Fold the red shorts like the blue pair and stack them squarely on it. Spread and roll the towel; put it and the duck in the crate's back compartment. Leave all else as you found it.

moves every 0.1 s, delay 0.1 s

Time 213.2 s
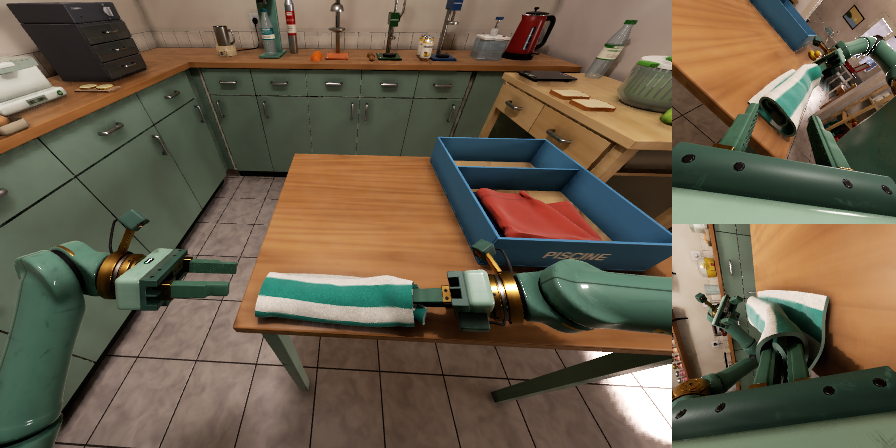C546 R532591297411542519546587518008e638537255 L463584302596527512520470407060e408608234 E503546

L500500500549514507500
L500500499549514506500e526511509
L500500500550514506500
L501500500550513507500e526508509
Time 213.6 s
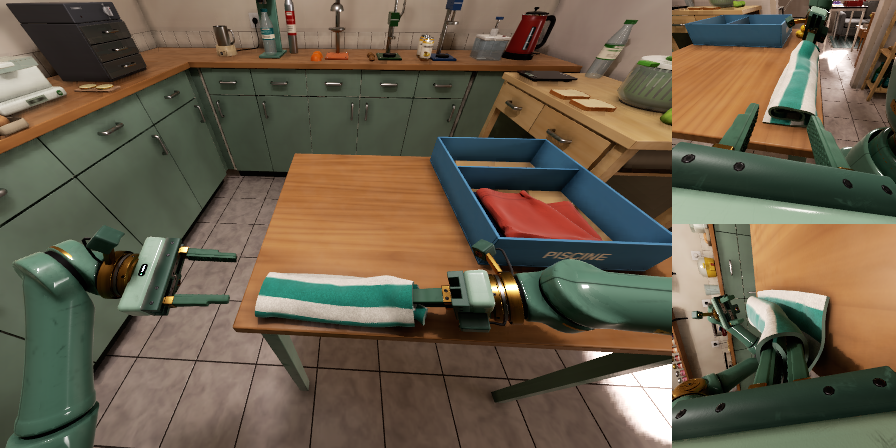C546 R532591297412542519546587518008e638537255 L463584302596526512499542409060e418613237 E503546

L500499499550513507500
L500499499550514507500
L500500500549514507500e507502504
L500500500549514507500e500500501
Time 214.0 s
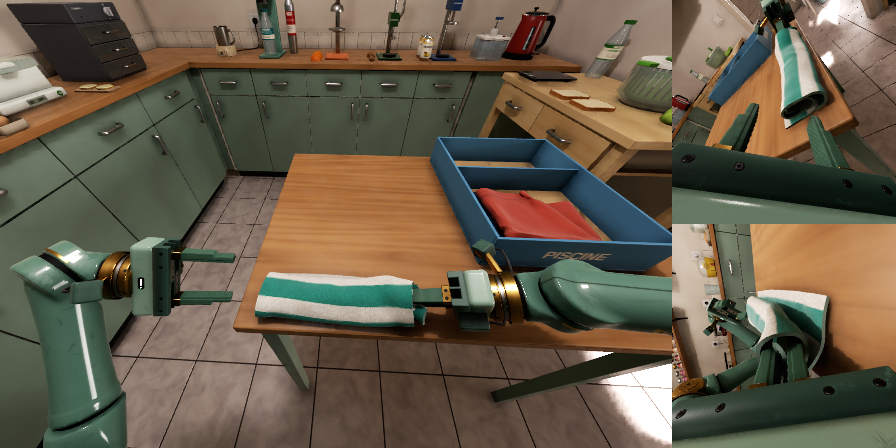C546 R532591297411542519546587518008e638537255 L463584302596527512479590463060e426615240 E503546

L500500499550514506500e498500499
L500499499550514506500e499500499
L500500500550514507500e499500499
L501499500548513507505e498499499
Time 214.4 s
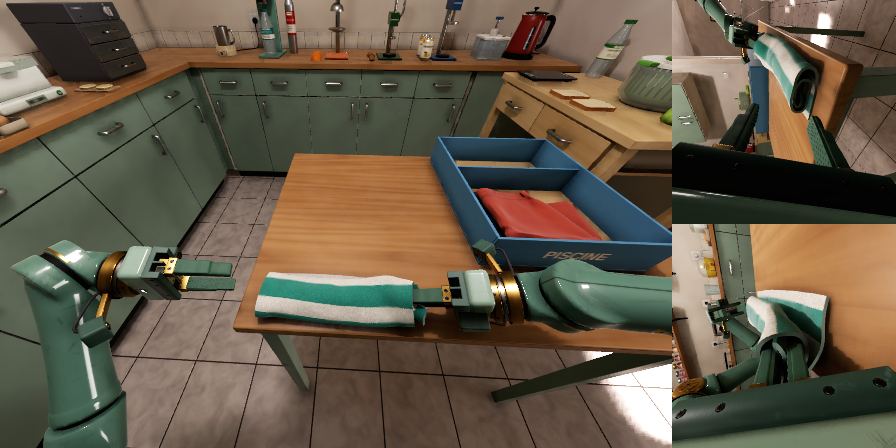C546 R532591297411542519546587518008e638537255 L463584302596527512471588537060e425615240 E503546

L504499498536511505500
L507498497524509504509
L509498497517508503500e501500505
L509498497516508503504e497499504
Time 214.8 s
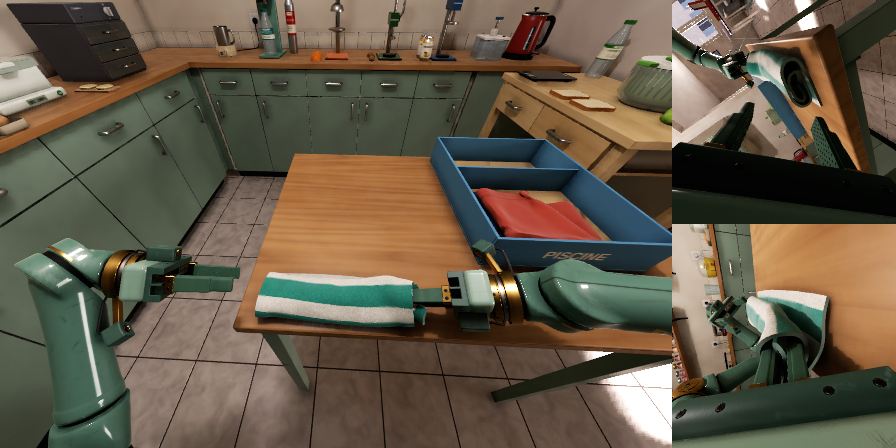C546 R532591297411542519546587518008e638537255 L466583302595529509474563573070e426615241 E503546

L508498497516508503500
L508499498516508503505
L509499498516508502500
L509499498515508502505
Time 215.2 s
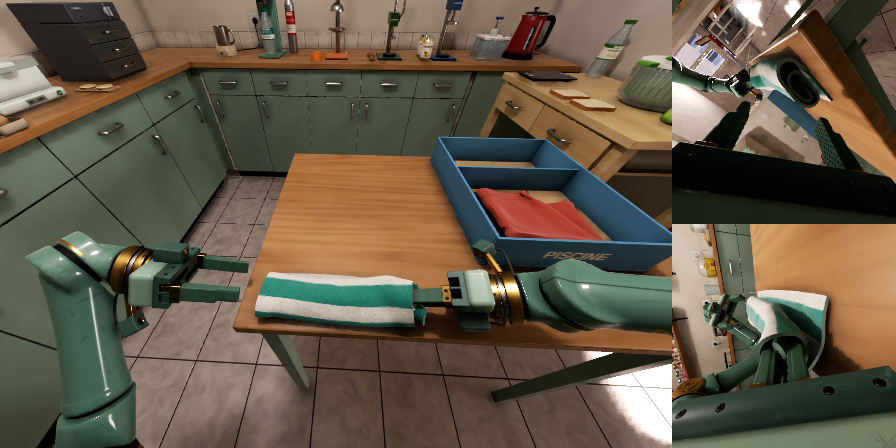C546 R532591297411542519546587518008e638537255 L469583301595531505482543588079e427615243 E503546

L508499497516509502500
L507499498516509502505
L508499498516508502500
L508499498516508502505
